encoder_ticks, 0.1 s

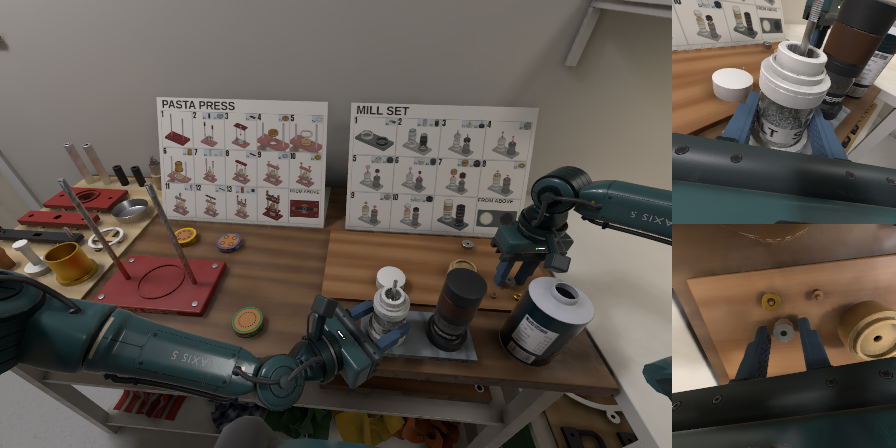R joints 70 81 -84 100 -95 77 32, 395 -454 32, 0 0 -100, 22 98 0, 32. L joints 76 9 -123 105 -47 -39 -56, 363 -182 55, 34 -92 -18, -94 -35 0, 51. Torso joints 336. Base. Camera 112 -22 494, 74 -20 -64, -26 -97 0
2846,2972,1088,3186,964,2923,2413,32,2910,2156,647,3240,1518,1606,1412,51,336,0,0,2048

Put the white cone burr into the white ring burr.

2847,2973,1089,3187,965,2924,2413,0,2909,2156,647,3240,1517,1606,1413,42,336,0,0,2048
